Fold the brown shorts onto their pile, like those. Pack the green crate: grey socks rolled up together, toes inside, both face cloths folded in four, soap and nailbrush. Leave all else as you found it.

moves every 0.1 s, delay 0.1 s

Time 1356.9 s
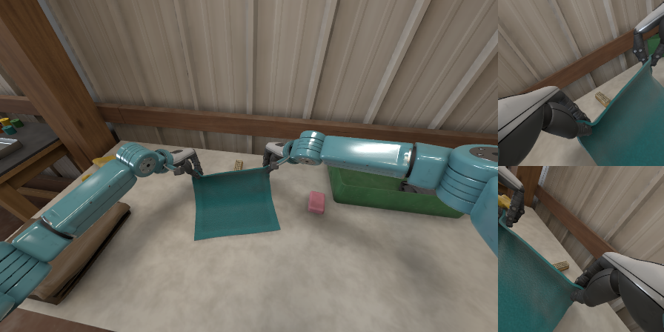C542 R520614372479597511471483594000t515538625i522551626m504550625e595556301 L461615367530595512483517403000t515462626i521450625m505450626e407584275 E495542

Re501514496 Le498497501
Re501523494
Re500526493
Re498527492
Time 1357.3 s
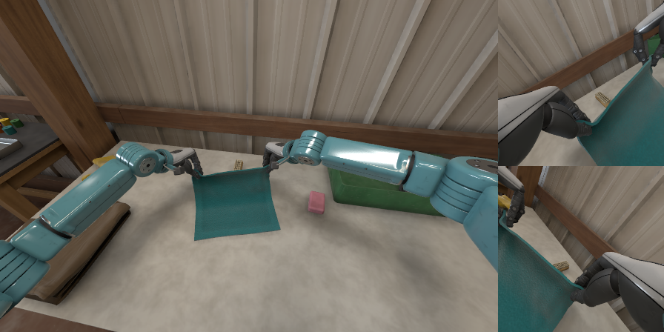C542 R520614372479597511471483594000t515538625i522551626m504550625e595564299 L461615367530595512483517403000t515462626i521450625m505450626e407584275 E495542

Re496527492
Re494527491
Re492527491
Re490526491
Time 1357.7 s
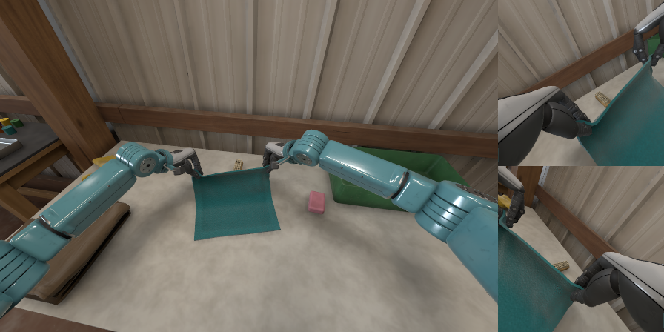C542 R520614372479597511471483594000t515538625i522551626m504550625e592575296 L461615367530595512483517403000t515462626i521450625m505450626e407584275 E495542

Re488525491
Re486525490
Re486522491
hold
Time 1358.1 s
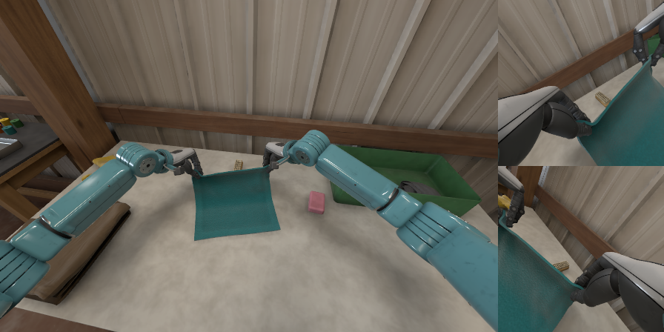C542 R520614372479597511471483594000t515538625i522551626m504550625e587585292 L461615367530595512483517403000t515462626i521450625m505450626e407584275 E495542

hold
hold
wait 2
R500500498501500500500 L500501498501501501500
R501501496 L500502496
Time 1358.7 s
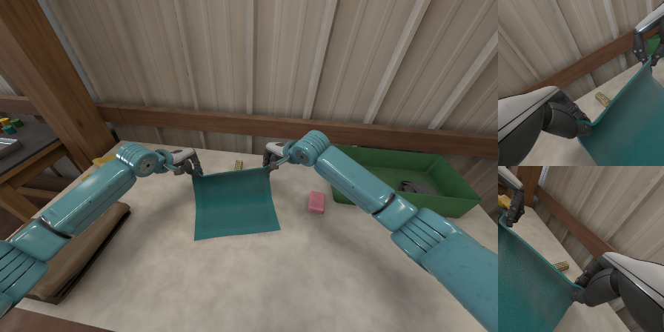C542 R520614372479597512471482594000t515538625i522551626m504550625e586586291 L461615367530595512483518403000t515462626i521450625m505450626e406584275 E495542

R502503492503499501500 L501503491503501501500
R502503489505498501500 L501503488505501501500
R502505486506498500500 L502503484506502502500
R502505484506498500500 L502504482507502502500
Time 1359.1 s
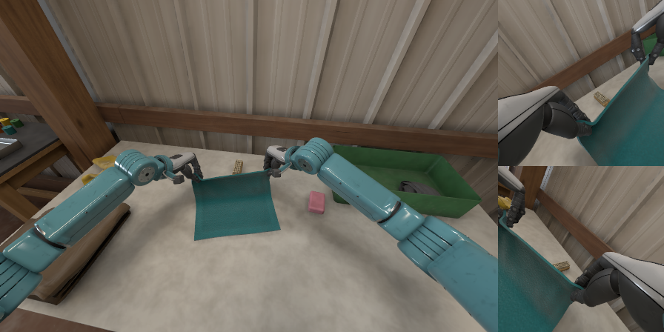C542 R520615368478596517469476592000t515538625i522551626m504550625e590589287 L462617362528594518480523405000t515462626i521450625m505450626e403586270 E495542

R502506483506498501500 L502506481507502502500
R502507484507498501500 L503507481507502502500
R503509484507498501500t501515495 L503509482507502502500
R503510484507497501500 L502510483507502501500
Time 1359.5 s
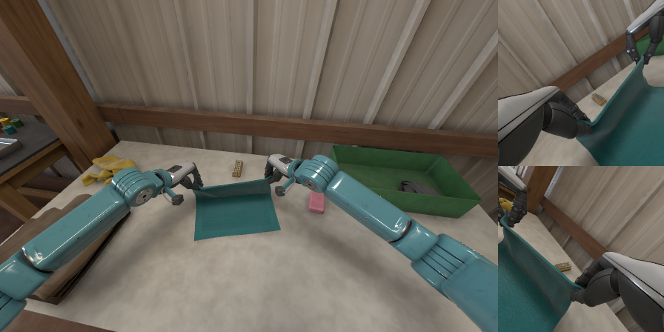C542 R521619361477594526467467588000t515538625i522551626m504550625e595594280 L463620355526593527477533408000t515462626i521450625m505450626e400591262 E495542

R503510484506497500500 L502510483506502501500
R502511484506498500500 L502510484507503502500
R503511485507498501500 L502510484507503502500
R503511485507498501500 L502510483507502501500
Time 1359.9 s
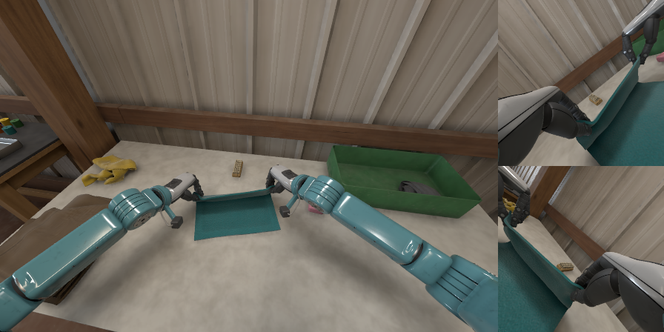C542 R522623355475591534464459584000t515538625i522551626m504550625e599598272 L464624348525590535473541413000t515462626i521450625m505450626e399595254 E495542

R503511484506498500500 L502510483507502501500
R502512484506498500500 L502511484507502501500
R502512486507499500500 L502512485507501502500
R503513486507499501500 L502513484506501502500
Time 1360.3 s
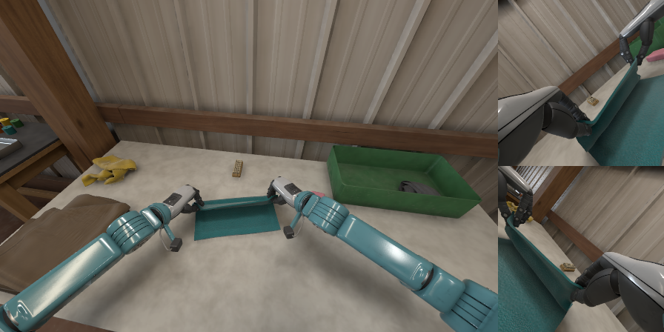C542 R523627349474587542462451578000t515538625i522551626m504550625e601602263 L465628342525587543470549418000t515462626i521450625m505450626e399600245 E495542

R503513486506498501500 L502513484506500501500
R502513486506498500500 L502512485507500501500
R502512488506499500500 L502511487506501501500
R502511489505499501500 L501509489505501501500
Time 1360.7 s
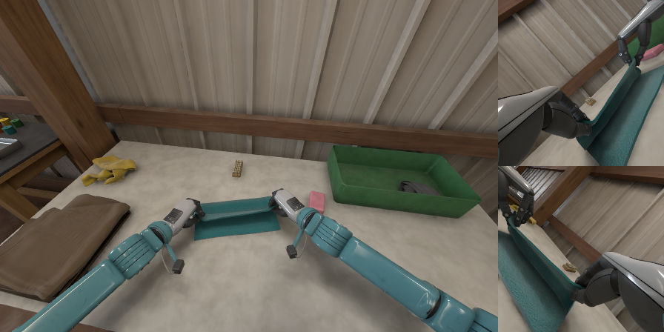C542 R524633344472583549461444573000t515538625i522552626m504550625e601606253 L465633336524583551469556423000t515462626i521450625m505450626e402605235 E495542

R501508492 L501507492504500501500
R501505495502500500500 L500505495
hold
hold
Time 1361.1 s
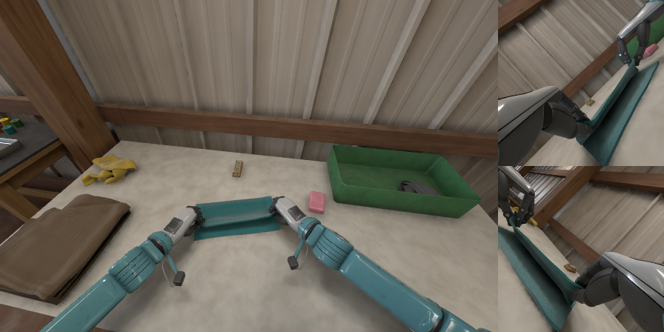C542 R524635341471581552461441571000t515538625i522552626m504550625e600608249 L466635333523581554468559425000t515462626i521450625m505450626e404607231 E495542

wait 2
L500500499
R500501499 L500501499501500500500
R501503499 L500503498
R501505498 L500505497
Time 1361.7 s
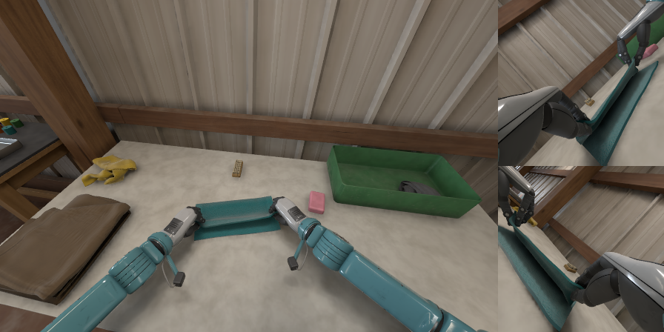C542 R524635341471581552461441571000t515538625i522552626m504550625e599608249 L466635333523581554468559426000t515462626i521450625m505450626e404607230 E495542

R501505498 L501505497
R500505497501500500500 L501505497501500500500
R500505497 L500505498
R500506497 L500506497
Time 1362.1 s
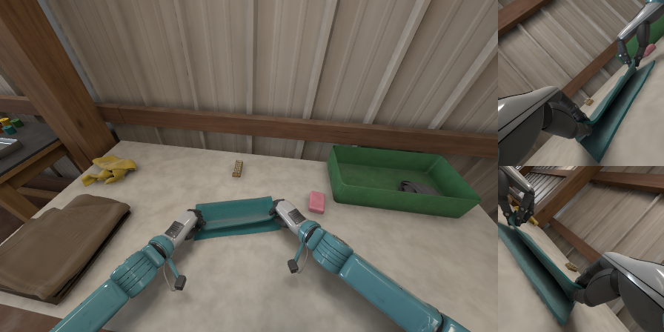C542 R524637340471580552461440570000t515538625i522552626m504550625e598609246 L466637332523580555469560426000t515462626i521450625m505450626e406608228 E495542

R500505498 L501505497
R501504498 L501504498501500499500
R501503499 L501502499
R500502499
